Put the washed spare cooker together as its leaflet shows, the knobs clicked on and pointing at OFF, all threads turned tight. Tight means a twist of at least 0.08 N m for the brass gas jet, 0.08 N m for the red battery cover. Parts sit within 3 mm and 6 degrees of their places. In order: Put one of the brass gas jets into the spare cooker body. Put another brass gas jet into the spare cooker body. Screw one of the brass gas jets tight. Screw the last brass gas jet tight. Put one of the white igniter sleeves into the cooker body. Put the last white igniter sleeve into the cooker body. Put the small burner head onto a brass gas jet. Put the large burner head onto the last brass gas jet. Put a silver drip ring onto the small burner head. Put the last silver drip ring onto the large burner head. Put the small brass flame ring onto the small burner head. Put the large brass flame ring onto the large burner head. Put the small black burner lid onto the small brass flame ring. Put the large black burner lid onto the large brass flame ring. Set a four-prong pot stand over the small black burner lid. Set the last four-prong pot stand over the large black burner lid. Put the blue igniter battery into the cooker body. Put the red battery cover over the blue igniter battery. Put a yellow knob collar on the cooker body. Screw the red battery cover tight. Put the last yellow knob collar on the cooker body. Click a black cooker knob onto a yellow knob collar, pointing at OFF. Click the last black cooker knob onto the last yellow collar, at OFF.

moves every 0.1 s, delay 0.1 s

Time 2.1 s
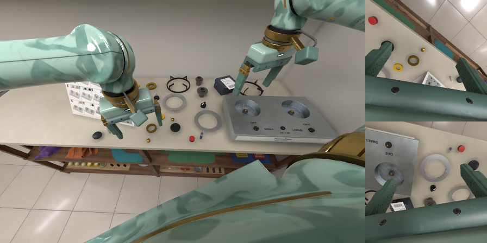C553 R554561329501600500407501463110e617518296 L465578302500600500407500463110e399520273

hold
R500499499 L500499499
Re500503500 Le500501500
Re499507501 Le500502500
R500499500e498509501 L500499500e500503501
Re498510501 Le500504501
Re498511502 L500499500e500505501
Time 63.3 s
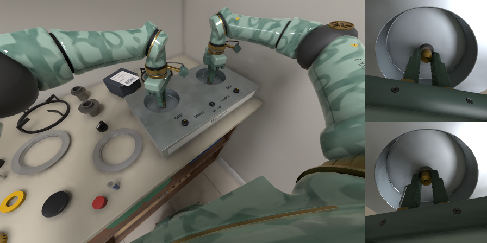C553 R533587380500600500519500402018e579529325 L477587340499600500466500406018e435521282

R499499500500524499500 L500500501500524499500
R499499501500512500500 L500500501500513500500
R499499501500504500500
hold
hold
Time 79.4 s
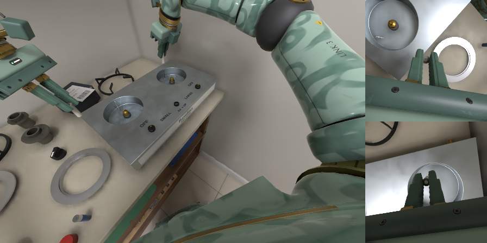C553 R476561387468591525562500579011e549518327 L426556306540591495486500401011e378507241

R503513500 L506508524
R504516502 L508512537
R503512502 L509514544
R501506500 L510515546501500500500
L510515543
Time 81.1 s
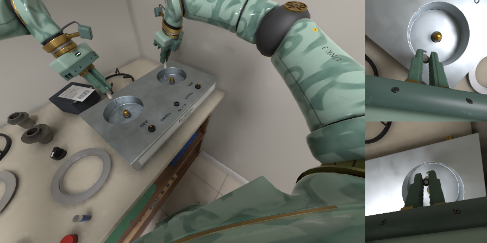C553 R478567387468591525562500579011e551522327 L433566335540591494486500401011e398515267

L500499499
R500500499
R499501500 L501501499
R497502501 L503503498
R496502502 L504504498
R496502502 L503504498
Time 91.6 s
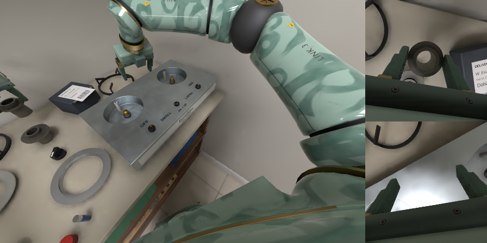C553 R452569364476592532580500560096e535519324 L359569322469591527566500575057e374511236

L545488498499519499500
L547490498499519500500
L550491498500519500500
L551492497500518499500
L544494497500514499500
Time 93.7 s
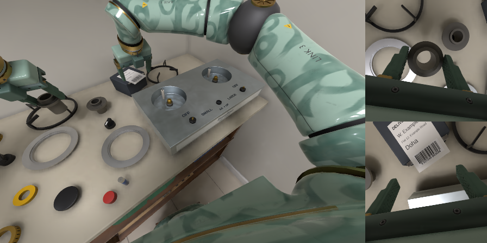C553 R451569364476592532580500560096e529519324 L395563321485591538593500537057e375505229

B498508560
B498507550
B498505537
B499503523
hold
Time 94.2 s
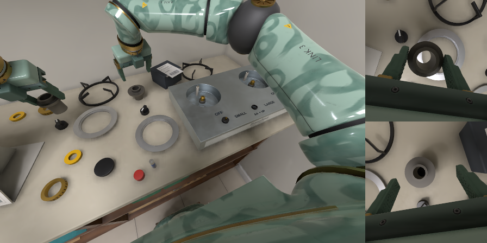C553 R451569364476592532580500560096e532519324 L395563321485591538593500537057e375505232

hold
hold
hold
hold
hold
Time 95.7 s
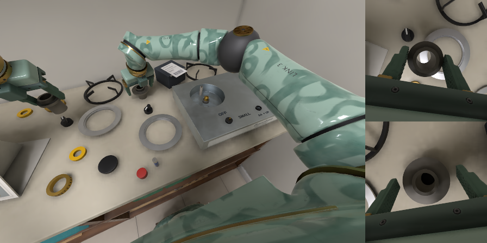C553 R449589366476591532580500560096e531530325 L395563321485591538593500537057e376505234

hold
hold
hold
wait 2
R502487500500501500500 L512498504
R505474501500503500500 L525498509
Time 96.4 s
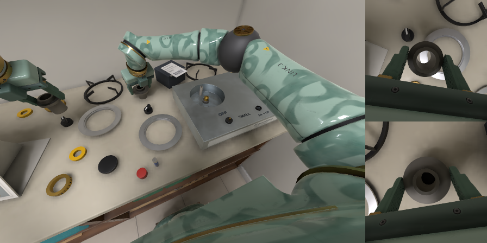C553 R450589366476592532580500560075e531530325 L395563321485591538593500537057e376505234

R516464505501506500500 L538497514
R529462509500509500500 L545497516
R538464513500512500500 L549496518
R543469514500514500500 L549496519
R545474515500515500500 L549497519
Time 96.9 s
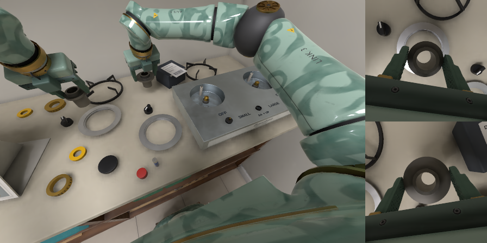C553 R460573369480591536587500549075e539520326 L415562328485591538593500537057e385502247

R547477516500515500500 L549497518
R549480517500516499500 L549496518
R550482517500516499500 L549496518e539496528
R550484516500516500500 L549496519e541496525
R550485516500516500500 L549496519
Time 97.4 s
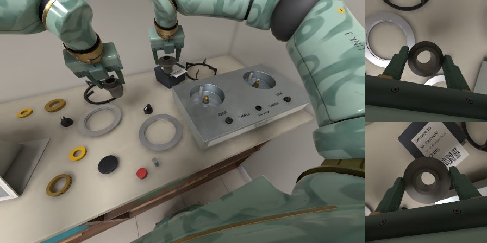C553 R485561378491591540597500522075e556513325 L441561338485592537593500537057e403500263

R550487516500516500500 L548497518
R550490516500515499500 L546497517
R551495517500513499500 L538497514
R548500516500512500500 L528497510
R536506512500509500500 L514498505
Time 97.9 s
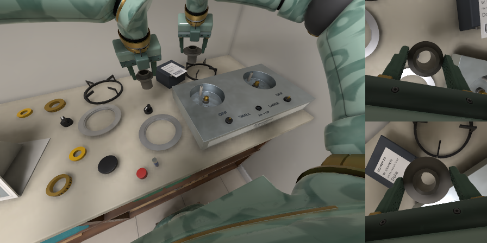C553 R512556387502591541600500495075e570510323 L466559348485592537593500537057e426501274

R523510507500506499500
R511508503
R503502500
hold
hold
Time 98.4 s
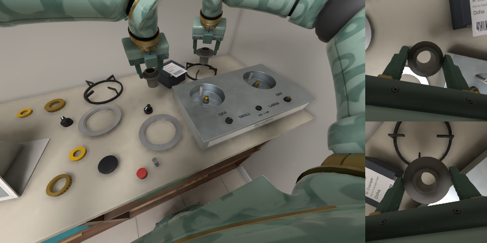C553 R524560390506591540599500486075e576513322 L469559349485591538593500537057e429502275

hold
hold
R499499499
L499499499
R499498499
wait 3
B498499496
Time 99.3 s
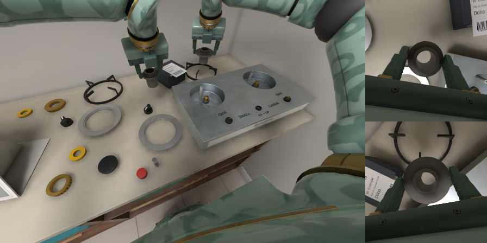C553 R523560390506591540599500486075e576513322 L469559349485591538593500537057e429502275

B494494482
B487489464
B481485449
B478482441
B478481440
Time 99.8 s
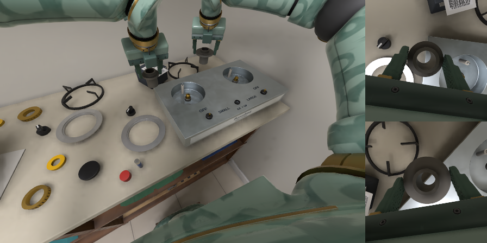C553 R523560390506591540599500486075e571512324 L469559349485592538593500537057e426502274

B480484446
B485488459
B492493477
R497499499
hold
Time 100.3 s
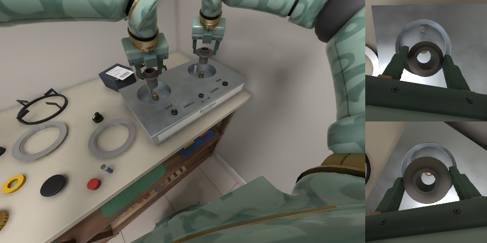C553 R523560391506591540599500486075e575513323 L469559349485591538593500537057e428502275

hold
hold
hold
hold
R500501500 L499501500
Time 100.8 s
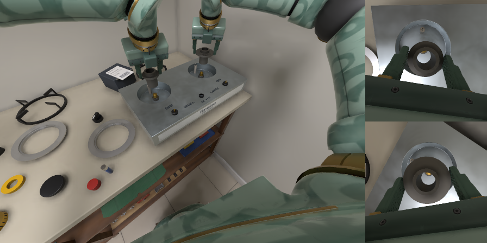C553 R523560390506591540599500486075e576513322 L469559349485591538593500537057e429502275

R501510503 L498509503
R501520507 L497520507
R500530507 L497530508
R500534504 L498534505
R501527501 L499527502
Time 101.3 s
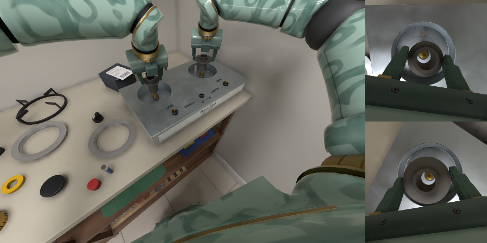C553 R523570393506592540599499486075e575517324 L468569352485592537593500537057e429507277

R500517499 L500518499
R500510499 L501511498
R500508499 L500508499
R500507499 L500507500
R500510499 L500509499
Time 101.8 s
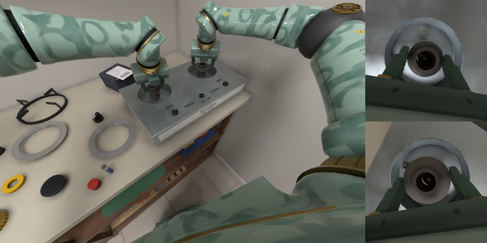C553 R523578394506591541599500486075e575522325 L468577353485591538593500537057e428512279

hold
R501510499 L501509499
hold
hold
L502499498
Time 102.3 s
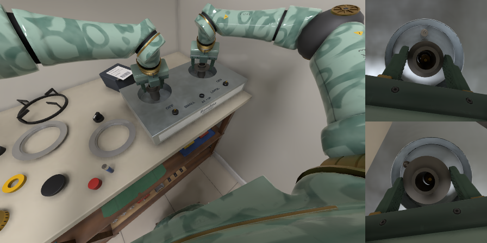C553 R523578394506591542599500486075e575523325 L467578353485591539593499537057e428513280

L502492498
L500490500
hold
hold
hold
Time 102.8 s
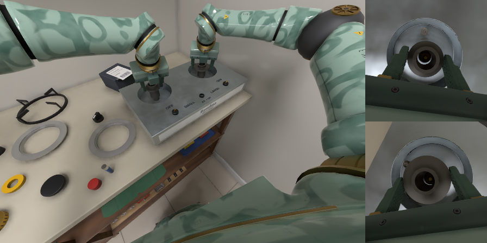C553 R523579394506591541599500487075e575523325 L468576352485591538593500537057e429511279

hold
L501499501
L503499501
hold
hold
hold
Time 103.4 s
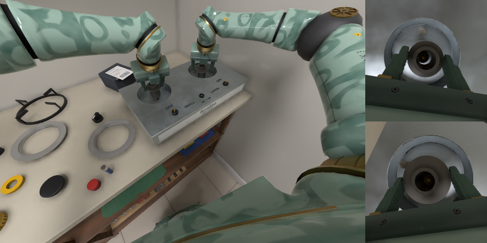C553 R523581393505592540599500486075e575523325 L468575353485591538593500537057e429511279

hold
L499503500
L498506500
L498507499
L500507499
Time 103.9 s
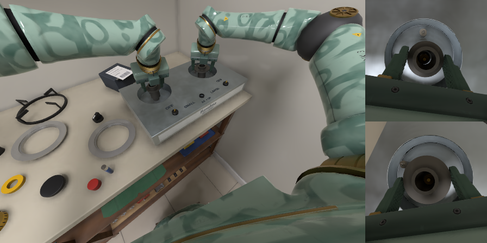C553 R523581393506592540599500486075e575523325 L468577353485591538593500537057e429512279

L501507499
L500507499
hold
hold
hold
R501491500
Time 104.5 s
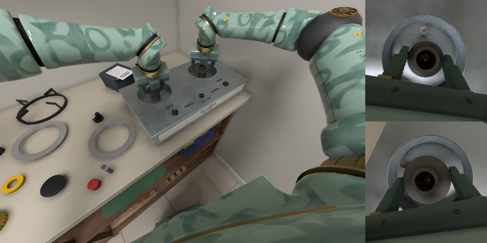C553 R523580393506591540599500486075e575523325 L468580353485591538593500537057e428514279

R501484500
R501486499
hold
hold
hold
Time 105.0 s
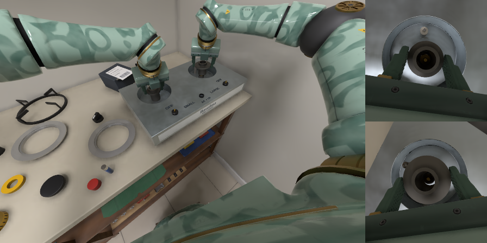C553 R523576393506591540599499486075e575521325 L467580353485591538593500537057e428514280

hold
hold
R501499500
hold
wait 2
L500501500500500500510
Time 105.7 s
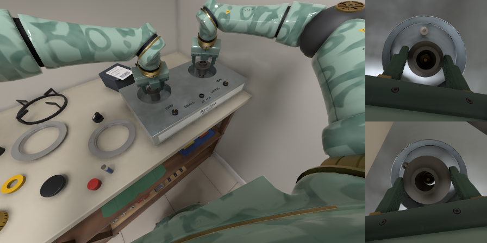C553 R524576393506591540599500486075e575521325 L467580353485591538593500537057e428514279

L500501500500500500509
hold
hold
R499493498 L500493499
R498484498 L500483499
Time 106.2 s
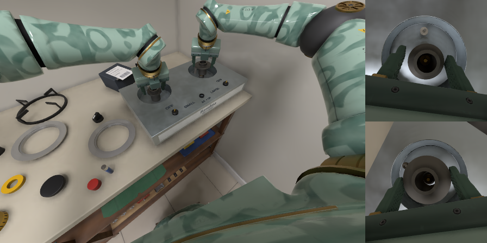C553 R524576393506591540599499486075e575521324 L467580353485591538593500537066e428514280

R489479494 L496474497
R476479487501500500500 L490470493
R464482482 L480470488
R458486479 L469473483
R455490478501500500500 L462477480
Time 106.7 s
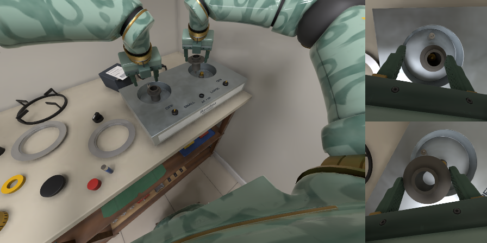C553 R512567388506591541599500486075e570516325 L461567350485591538593500537066e424506276

R455493478502500500500 L459481478
R455494478 L458484477
R455495477501500500500 L458486477
R455496477 L463489480
R456497478501500500500 L471492484
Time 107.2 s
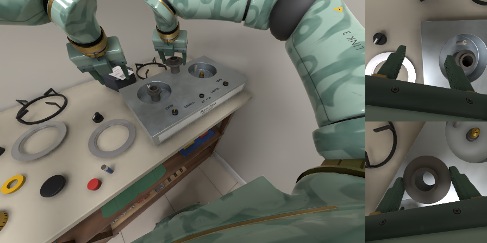C553 R488564377506590543599500486075e553513325 L440557338486591539593499537066e404499263

R462498481 L482495490
R471498485501499500500 L493498495
R482499490
hold
R499499499
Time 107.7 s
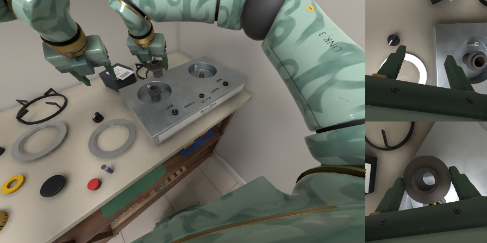C553 R472563369506590544599500486075e538512323 L433556335485591538593500537066e397497257

hold
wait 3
L499499499
hold
hold
hold
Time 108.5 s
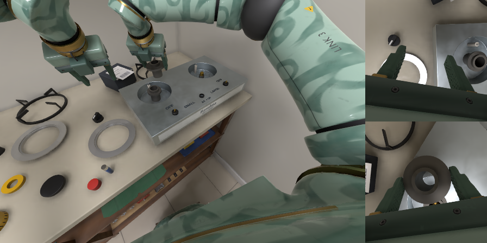C553 R472563369506590544599500486075e537512323 L433556335485591538593500537066e397497257

hold
B502504507
B506512520
R498499499 B510519533
B513525544
B515529550
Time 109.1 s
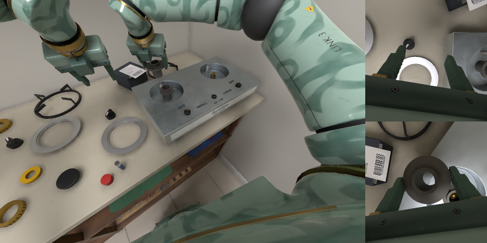C553 R472563369506590544599500487075e541512322 L433556335485591538593500537066e400497259

R500498499501501500500 B516530551
B514528548
B512524541
B509518529
B505509515
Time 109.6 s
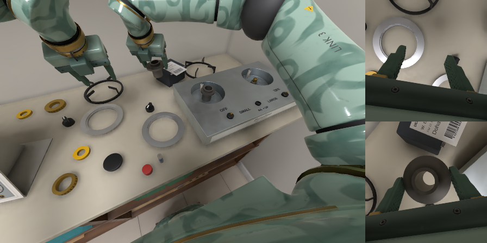C553 R472563369507589545599500486075e540512323 L433556335486591538593499537066e399497258

hold
hold
hold
hold
hold
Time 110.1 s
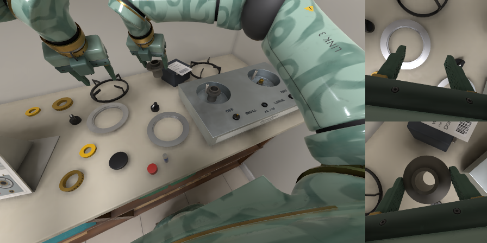C553 R472563369506589545599500486075e538512323 L433556335485591538593500537066e397497257

hold
hold
hold
hold
L498495491
L496490481
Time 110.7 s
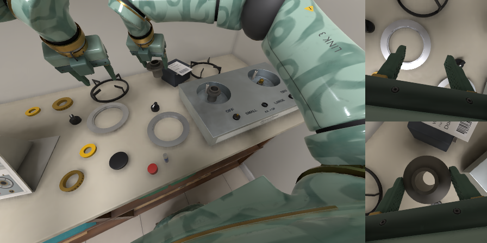C553 R472563369506589544599500486075e538512323 L433556335485591538593500537066e397497257

L493484470
R499499498 L491482464
R491504495 L490481462
R481509491 L491481463
R471515487 L492485470
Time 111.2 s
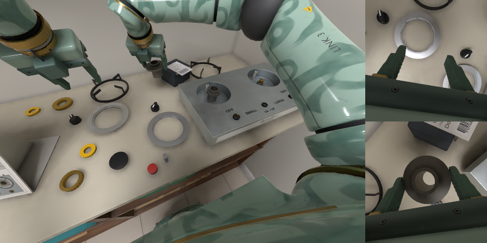C553 R470564369506589544599500486075e536512323 L429548320485591539593499537066e389493245

R465518485 L494489478
R463520484 L497494489
R466517485500499500500 L500498496
R475513488
R484508492
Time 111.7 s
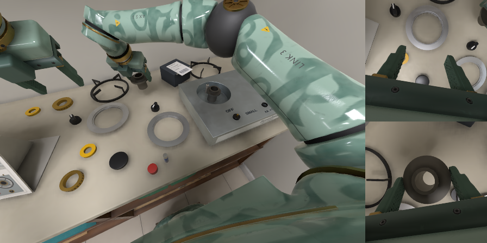C553 R453574362507589544599500486075e519519318 L427543311485591538593500537066e386491237

R492503496
hold
hold
hold
R500512499
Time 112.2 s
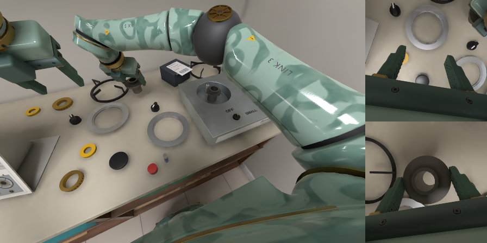C553 R448576360506589544599500486075e515521316 L427543311485591538593500537066e386491237

R500525500
R501530500
R501526500
R500515499
hold
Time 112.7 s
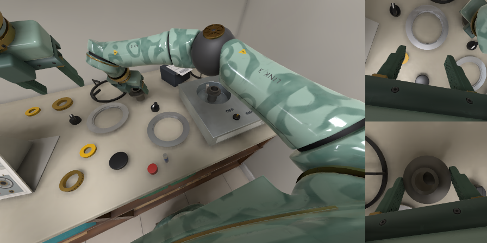C553 R448589360506589544599500487075e514528317 L427543311485591538593500537066e386491237

L500499499
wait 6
R500500500
R500501499
R501502499
R501503499
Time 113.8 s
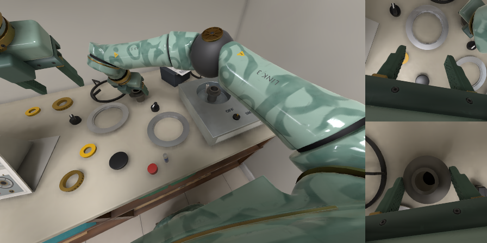C553 R448589360506589544599500486075e514529317 L427543311485591538593500537066e386491237

R500499499
hold
R500499500
R501499500
hold
